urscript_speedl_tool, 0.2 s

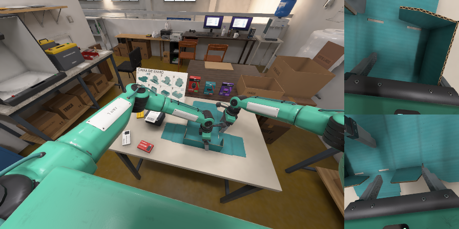R 341 623 486, -16 99 -3, 25 7 97, 91. L 229 661 389, 23 97 -8, -26 -2 -97, 109. Base. Camera 679, 0 73 69, 100 0 0

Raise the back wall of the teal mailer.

speedl(in_tool([0.007, -0.058, -0.051, 0.00, 0.00, 0.00]), a=5) # right
rq_move(46) # right
speedl(in_tool([0.000, 0.000, 0.000, 0.00, 0.00, 0.00]), a=5) # left
rq_move(0) # left
set_base([0.000, 0.000, 0.00])
